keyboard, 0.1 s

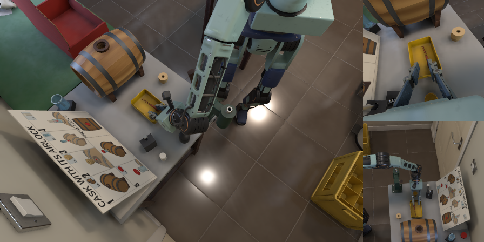R -103 763 350, -50 73 47, 68 -1 74, 28. Camera 1610, 0 93 37, 100 0 0

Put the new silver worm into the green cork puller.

> r16 k1 e1
